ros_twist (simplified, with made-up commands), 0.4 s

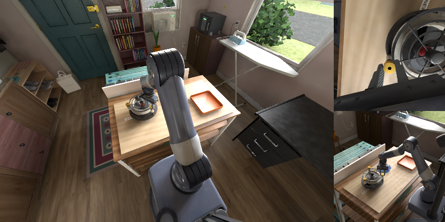R 551 34 167, 0 0 -100, 83 56 0, 28. Base. Head -22 52. Camera 12 126 796, 57 -23 -79, -37 -93 0

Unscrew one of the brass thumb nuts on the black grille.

twist: {linear: {x: 0.001, y: 0.000, z: 0.002}, angular: {x: 0.00, y: 0.00, z: 1.73}}
gripper: {position: 0.020}
cmd_vel: {linear: {x: 0.000, y: 0.000}, angular: {z: 0.000}}
head: {pan: 0.00, tilt: 0.00}
